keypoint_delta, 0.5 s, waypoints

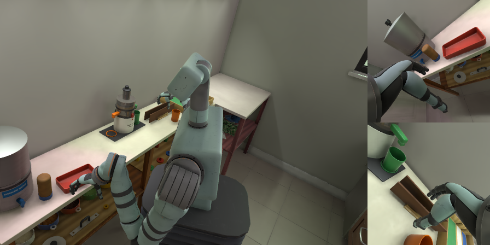R 19 761 1466, 7 99 9, -80 0 59, 65, tips 13 1 105, 18 78 105, 3 78 105. L -207 758 673, 0 100 0, 99 0 -15, 81, tips 13 10 103, 18 -89 104, 3 -89 105. Base. Camera 883, 10 50 86, 98 -19 0

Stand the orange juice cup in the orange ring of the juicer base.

R574534513538483554524484550t500500500i500499500 L500500500 B500500500
